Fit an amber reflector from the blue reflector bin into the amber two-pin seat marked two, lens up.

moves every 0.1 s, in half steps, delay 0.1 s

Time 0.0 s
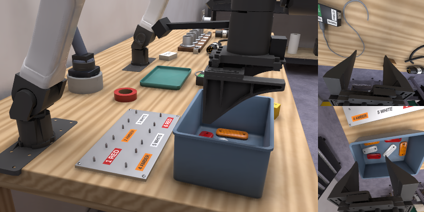C523 R519548358498600501528500596075 L561549500498600500528500596075

hold
R504500502500508500500
R508502505500520500500
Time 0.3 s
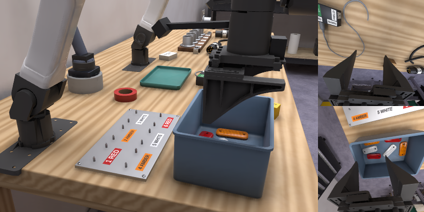C523 R519548358498600501529500596075 L561549500498600500528500596075

R510500513499540498500
R512500523499560498500
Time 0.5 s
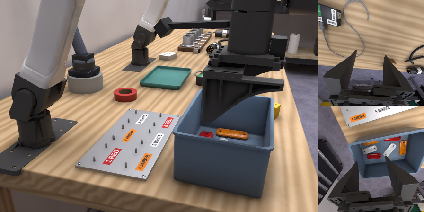C523 R520548359498600501535500594075 L561549500498600500528500596075

R514500527499576498500
R515500528497586499500
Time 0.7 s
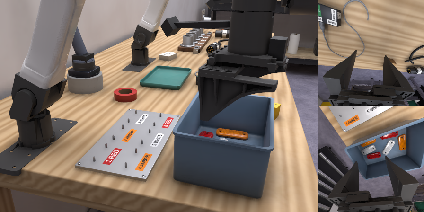C523 R521548361499600501552500586075 L561549500498600500528500596075

R517498532497590499500
R520498533497592499500
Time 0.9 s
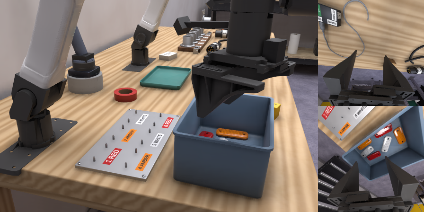C523 R522548363499600501572500569075 L561549500498600500528500596075

R521498534497592499500
R520498533497592499500
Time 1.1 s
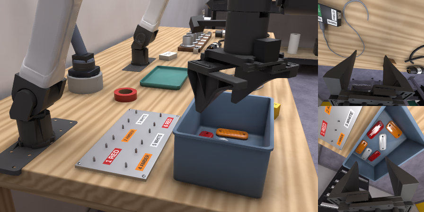C523 R524548366499600501588501547075 L561549500498600500528500596075

R520498533497590499500
R519500531497586499500
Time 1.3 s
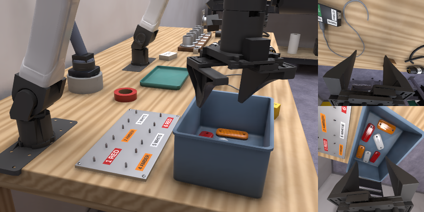C523 R525548369499600500598501522075 L561549500498600500528500596075

R517500527498578501500
R512500523498566501500
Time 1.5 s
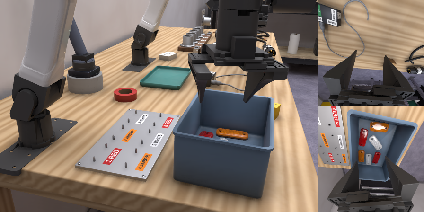C523 R527548371499600500600501496075 L561549500498600500528500596075

R510498517497552499500
R506498513499536498500
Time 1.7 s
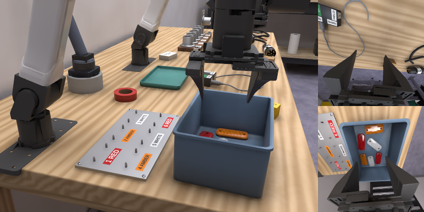C523 R528548373498600500597502477075 L561549500498600500528500596075

R504498507500522500500
hold
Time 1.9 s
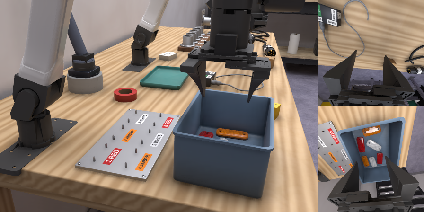C523 R529548374498600500595502467075 L561549500498600500528500596075

R499498503500504500500
R499498503
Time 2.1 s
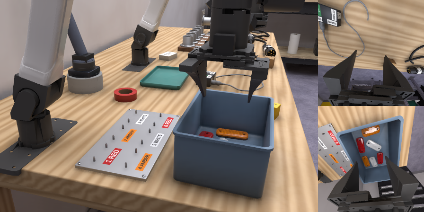C523 R529548374498600500594502465075 L561549500498600500528500596075

R499498503500500500496
R504506511
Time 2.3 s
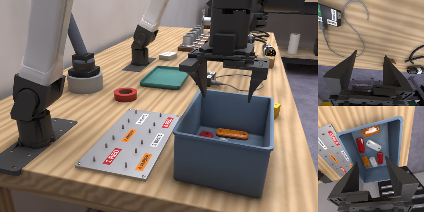C523 R529548374498600500593502465072 L561549500498600500528500596075

R514520527502502499500
R526538547504504500500
